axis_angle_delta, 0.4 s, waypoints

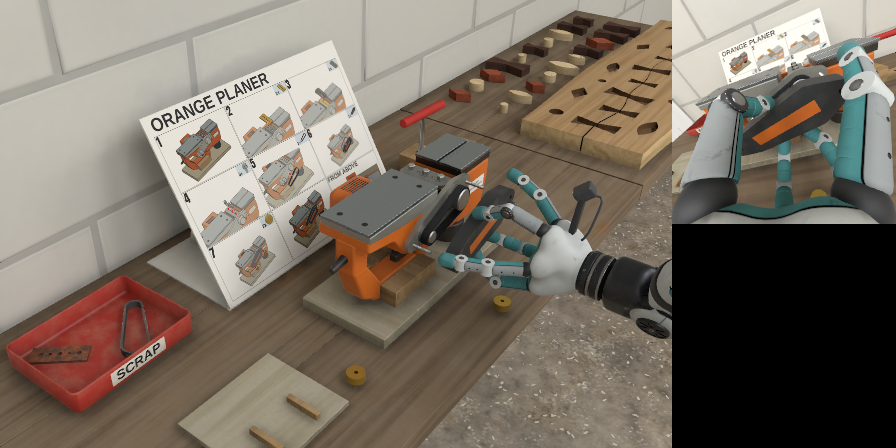R 617 -405 130, 100 -1 0, 0 -29 -96, 48, tips 0 -31 147, 89 -29 145, 19 28 146, -18 25 146, -89 -29 145. Base. Camera 237 390 698, 53 -65 -54, -78 -63 0

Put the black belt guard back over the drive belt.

position: 2.3 0.2 0.0; rotation: -0.56 0.83 0.04 0.1; gripper: 3.4; thumb: -0.1 1.5 -0.7; index: 0.0 0.0 0.0; middle: -0.2 -1.1 -0.4; ring: 0.4 -1.2 -0.4; little: 0.0 0.0 0.0
base: 0.0 0.0 0.0
